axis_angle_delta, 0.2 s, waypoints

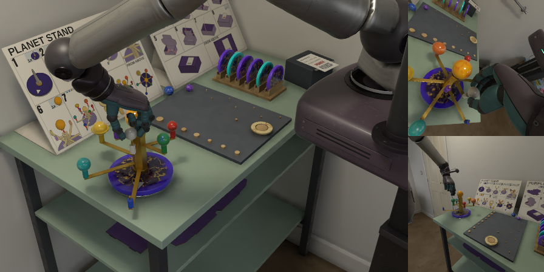R 440 338 179, 0 0 -100, -22 -97 0, 23, tips 15 28 124, 24 65 125, 6 65 125, -10 41 63, -21 40 57. Base. Camera -308 833 764, 60 -57 -56, -69 -72 0

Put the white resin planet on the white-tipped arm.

position: 0.0 0.0 -1.2; rotation: 0.43 -0.42 0.80 0.1; gripper: 0.8; thumb: 0.0 0.3 0.0; index: -0.1 -0.1 -0.1; middle: 0.0 -0.2 0.0; ring: 0.0 0.0 0.0; little: 0.0 0.0 0.0
base: 0.0 0.0 0.0
